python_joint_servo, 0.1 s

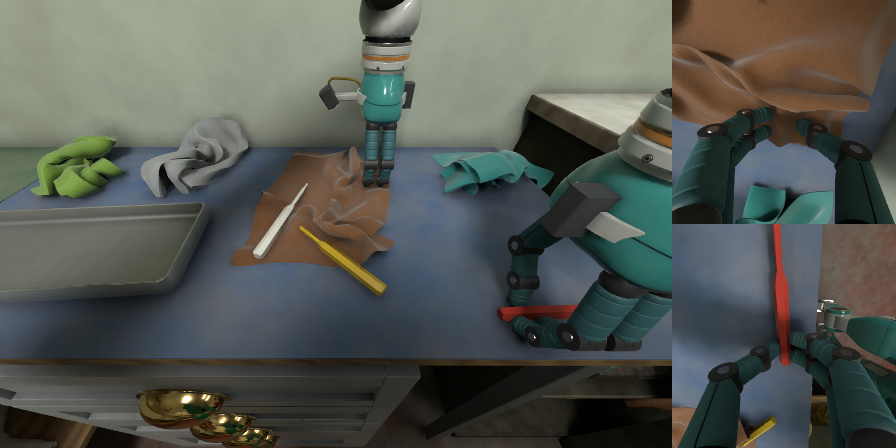R joints 66 63 -77 132 70 -80 -96, 301 -180 840, 0 0 -100, -100 -1 0, 8, tips 0 -12 146, 12 13 147, -12 13 147. L joints 98 2 -107 32 118 -69 -135, 547 -61 839, 1 -1 -100, 100 0 1, 26, tips 0 22 145, 12 -21 147, -12 -21 147. Torso joints 486. Base. Head 0 43. Camera 190 0 1049, 73 0 -68, 0 -100 0
right.servo_j([1.157, 1.095, -1.339, 2.298, 1.226, -1.394, -1.676])
right.gripper.move(0.008)
right.move_thumb(0.000, -0.012, 0.146)
right.move_index(0.012, 0.013, 0.147)
right.move_middle(-0.012, 0.013, 0.147)
left.servo_j([1.714, 0.043, -1.875, 0.561, 2.061, -1.204, -2.362])
left.gripper.move(0.026)
left.move_thumb(0.000, 0.022, 0.145)
left.move_index(0.012, -0.021, 0.147)
left.move_middle(-0.012, -0.021, 0.147)
torso.move(0.486)
base.move(0.000, 0.000, 0.000)
head.move(0.003, 0.749)

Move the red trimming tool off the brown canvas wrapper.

right.servo_j([1.159, 1.096, -1.338, 2.300, 1.226, -1.395, -1.676])
right.gripper.move(0.000)
right.move_thumb(0.000, -0.008, 0.144)
right.move_index(0.012, 0.010, 0.146)
right.move_middle(-0.012, 0.010, 0.146)
left.servo_j([1.710, 0.038, -1.879, 0.557, 2.057, -1.198, -2.359])
left.gripper.move(0.027)
left.move_thumb(0.000, 0.022, 0.146)
left.move_index(0.012, -0.022, 0.147)
left.move_middle(-0.012, -0.020, 0.147)
